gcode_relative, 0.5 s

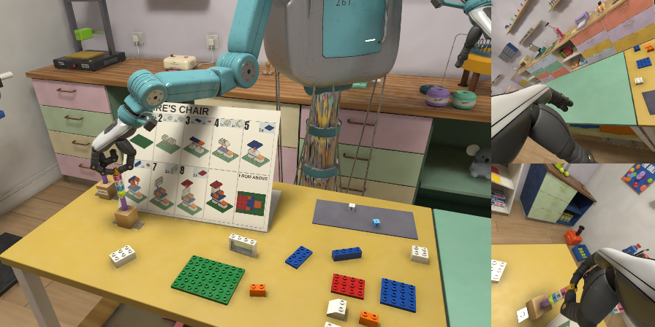R 234 -702 148, 1 1 -100, -12 -99 -1, 3, tips 17 34 106, 20 57 107, 7 45 63. L 400 171 349, 0 0 -100, -100 0 0, 96, tips 15 12 123, 21 -106 124, 4 -106 125. Base. Camera 1034 -637 580, -83 27 -49, 32 95 -2

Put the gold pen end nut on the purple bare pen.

T1 G91 G1 X1.0 Y1.6 Z0.5 A-0.2 B-0.2 C-51.1 S0.0
